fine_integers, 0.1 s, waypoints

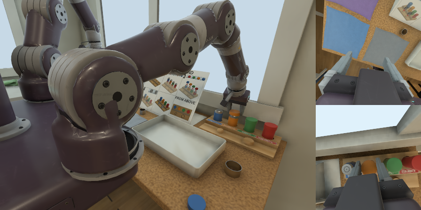R 709 -197 105, 50 3 -87, 7 -100 0, 45. L 361 433 246, 8 2 -100, 18 -98 0, 94. Base. Camera -31 -401 393, 67 65 -37, 70 -71 2
70873,-19659,10548,-30183,-1006,-8110,4480,36113,43258,24568,-31165,-2788,-1331,9400,0,0,0

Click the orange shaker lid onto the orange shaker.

70877,-19603,9931,-30184,-1001,-8096,3481,36068,43239,24604,-31144,-2656,-1217,9400,-1,1,2
